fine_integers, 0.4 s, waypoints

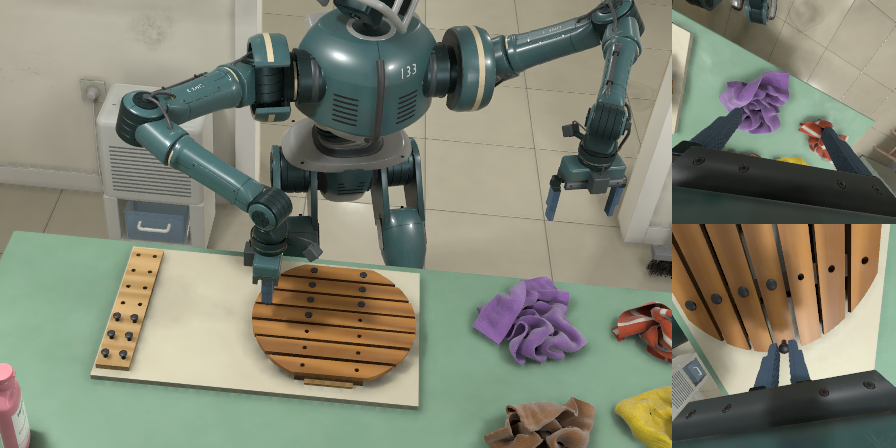R 443 -260 874, -1 0 -100, 97 -25 0, 14. L 438 338 1018, 0 0 -100, 0 100 0, 110. Base. Camera 1766 -457 2218, -73 18 -66, 18 98 6
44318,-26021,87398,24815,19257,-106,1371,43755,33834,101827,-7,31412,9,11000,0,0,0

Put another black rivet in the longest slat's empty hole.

47504,-13978,87159,24819,19271,-21,670,43749,33823,101804,-2,31414,-5,11000,0,-12,0
